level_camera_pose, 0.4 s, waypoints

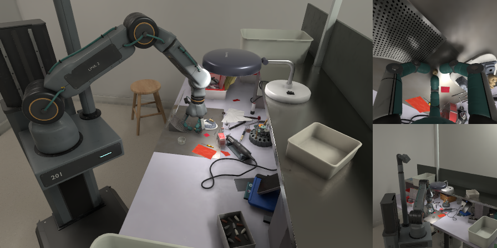R 40 663 930, -6 100 -5, 100 6 2, 21, tips 0 -19 133, 16 10 133, -16 9 132. Camera 664, 0 56 83, 100 0 0
R510666483494600495600506502021t500500500i500500500m500500500

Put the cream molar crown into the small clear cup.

R510666483494600495600506502009t500507500i494496500m505497500
